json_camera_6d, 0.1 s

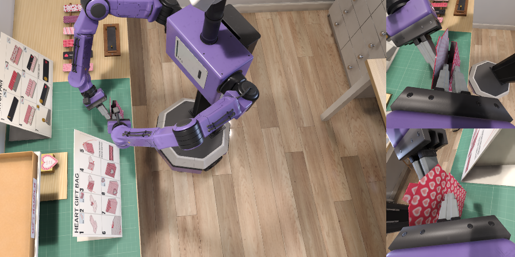R -389 -57 1605, 46 75 47, -85 52 0, 0. L -346 -48 1588, -31 -40 87, 95 -4 32, 13. Base. Camera 1638, 9 -35 -93
{"right": {"position": [-0.389, -0.057, 1.605], "rotation": [0.245, 0.398, -0.884, -0.852, 0.524, 0.000], "gripper": 0.000}, "left": {"position": [-0.346, -0.048, 1.588], "rotation": [0.091, -0.917, -0.388, 0.947, -0.040, 0.317], "gripper": 0.013}, "base": [0.000, 0.000, 0.000]}

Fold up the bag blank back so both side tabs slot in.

{"right": {"position": [-0.386, -0.060, 1.606], "rotation": [0.264, 0.399, -0.878, -0.856, 0.516, -0.023], "gripper": 0.000}, "left": {"position": [-0.343, -0.052, 1.589], "rotation": [0.167, -0.920, -0.355, 0.909, 0.004, 0.418], "gripper": 0.013}, "base": [0.000, 0.000, 0.000]}
